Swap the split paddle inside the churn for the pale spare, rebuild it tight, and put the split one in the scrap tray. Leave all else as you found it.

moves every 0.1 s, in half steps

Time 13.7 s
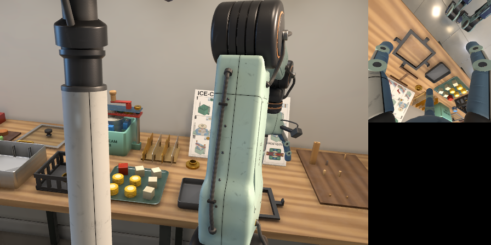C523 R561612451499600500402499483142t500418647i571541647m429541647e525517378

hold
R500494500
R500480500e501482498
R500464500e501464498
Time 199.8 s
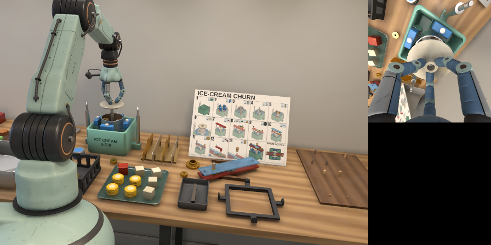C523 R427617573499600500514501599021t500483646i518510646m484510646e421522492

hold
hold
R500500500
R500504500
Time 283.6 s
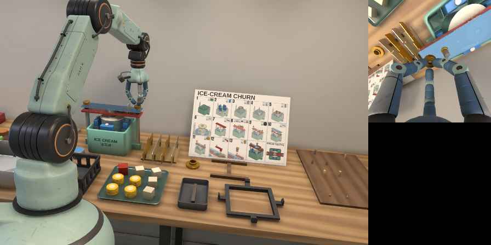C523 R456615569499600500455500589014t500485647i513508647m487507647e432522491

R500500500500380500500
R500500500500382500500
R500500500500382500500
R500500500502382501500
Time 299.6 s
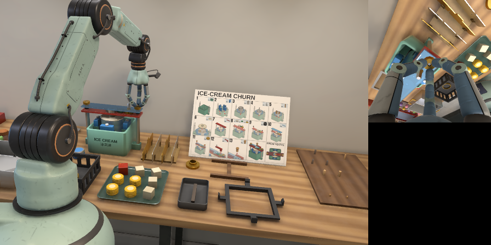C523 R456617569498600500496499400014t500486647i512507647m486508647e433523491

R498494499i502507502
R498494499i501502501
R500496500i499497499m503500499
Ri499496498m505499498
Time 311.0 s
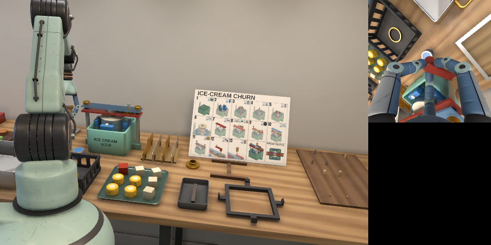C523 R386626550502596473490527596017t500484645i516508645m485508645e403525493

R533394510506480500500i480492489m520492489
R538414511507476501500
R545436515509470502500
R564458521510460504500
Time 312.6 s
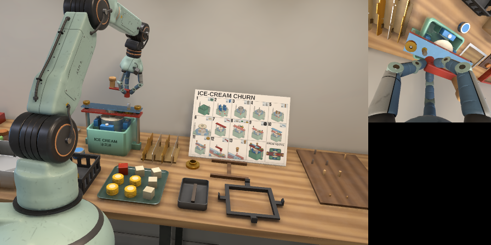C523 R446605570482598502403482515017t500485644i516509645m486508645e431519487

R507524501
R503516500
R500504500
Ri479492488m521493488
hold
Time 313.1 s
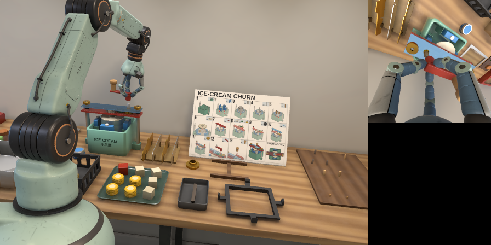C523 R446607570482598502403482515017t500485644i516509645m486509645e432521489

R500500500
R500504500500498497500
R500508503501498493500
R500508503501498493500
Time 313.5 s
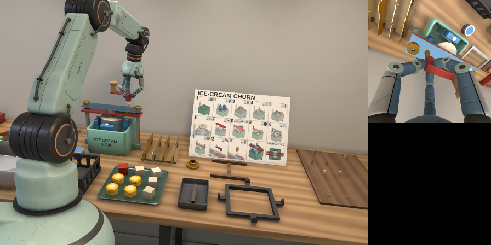C523 R446609571485599502402485514017t500485644i516509645m486509645e432521489

R499508502500498494500
R500510500498498496500
R500510500
R500510500
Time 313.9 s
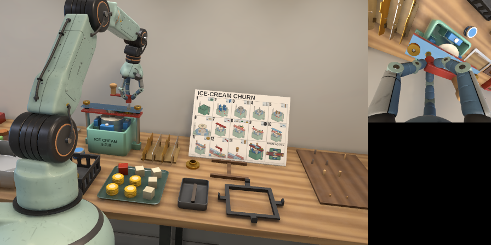C523 R446611571488599501402487512017t500485644i516509645m486509645e431521490

R500510500t500509496i478492487m522493487
R500510500
R500510500
R500510500
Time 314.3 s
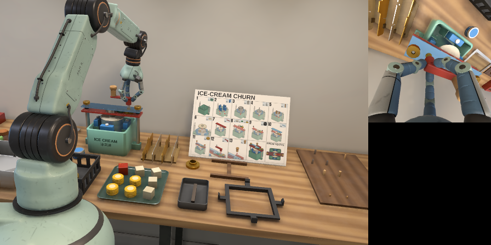C523 R446613571488599501402488513017t500485644i516509645m486509645e431522490

R500510500
R500510500
R500510500
R500510500
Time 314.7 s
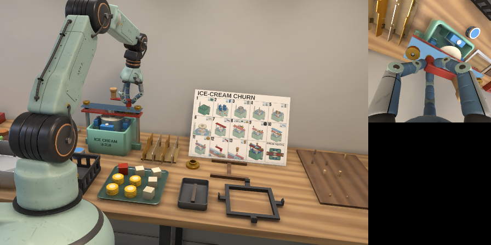C523 R446615571488599501402487513017t500485644i516509645m486509645e431522491

R500510500
R500510500
R500510500
hold
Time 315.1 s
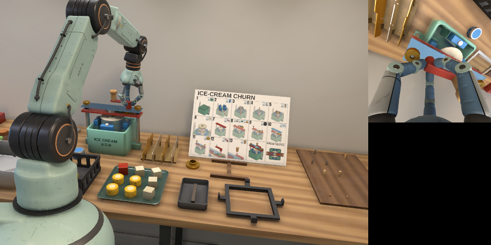C523 R446618571488599501402487513017t500485644i516509645m486509645e432523491

hold
hold
Rt500504498i488496494m512496494
Rt500499500i499500500m501500500
Rt500498500i502501500m498501500
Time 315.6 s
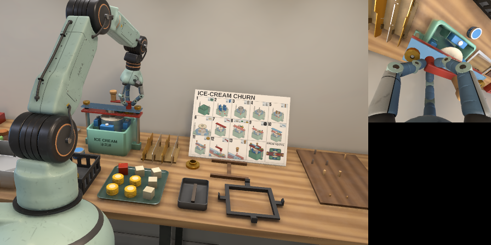C523 R446617571488599501402488513020t500484645i517510646m484509646e432523491

Rt500496500i503502500m497502500
Rt500496500i503502500m497502500
hold
Rt500497501m497502500
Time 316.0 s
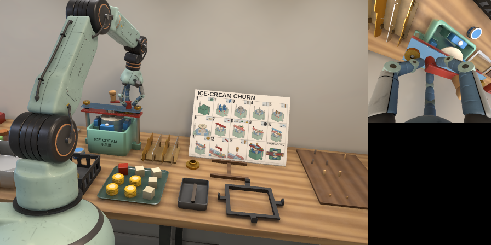C523 R446617571488599501402487513027t500480645i520512646m481511646e432523491

Rt500496501i502501500m497501500
Ri502501501m497501501
Rt500495502
R501494498
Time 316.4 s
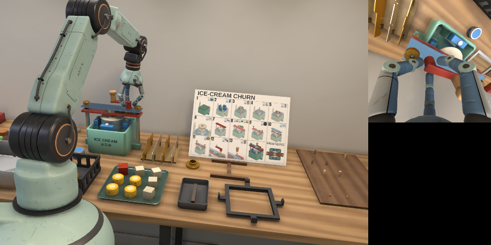C523 R446617571488599501402487513032t500478645i522513646m478512646e432523491

R501484498t500495502
R501466498t500495502
R500442500t500499500
R498430493
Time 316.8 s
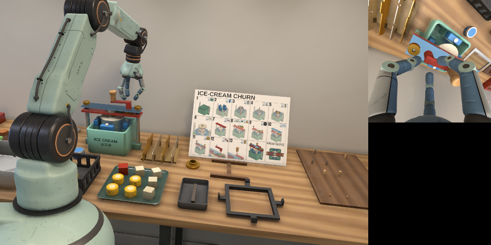C523 R446608571488599502402487512036t500473647i522513647m478513647e431521489

R494428482500500497500
R489440461500500494500t500489500i510506500m490506500
R481452436500500494500t500488500i511506500m489506500
R477460414498500493500
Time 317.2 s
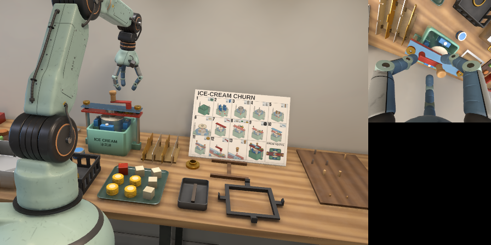C523 R443595560491600502401491513054t500464647i530517647m470517647e427512479

R474466404498500490500
R473468406498500490500
R477472417498500493500
R483480437497500495500
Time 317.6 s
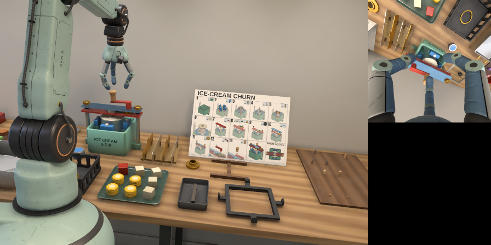C523 R438588541498600501401498513060t500462647i533519647m467519647e421502459

R489488461
R494494479498498499500
R498498493
R498500499498500499500
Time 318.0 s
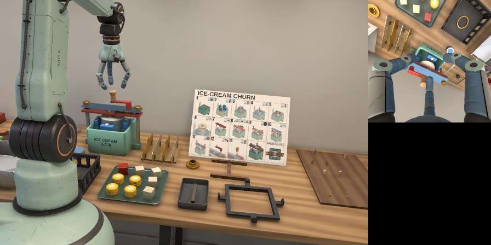C523 R437587537499600501401499512060t500462647i533519647m467519647e420500454

hold
hold
hold
hold
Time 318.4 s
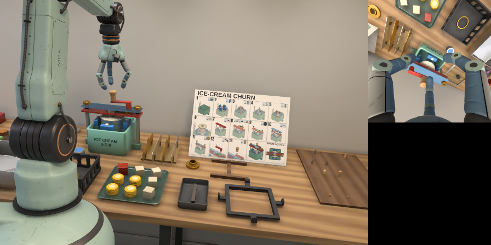C523 R437587537499600500401499512060t500462647i533519647m467519647e420500454

hold
hold
hold
hold
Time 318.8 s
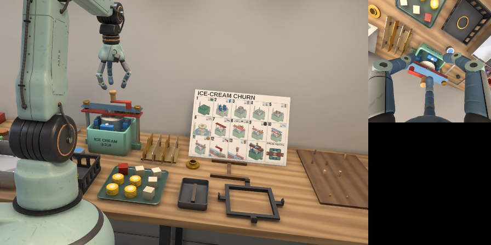C523 R437587537499600500401499512060t500462647i533519647m467519647e420500454

done
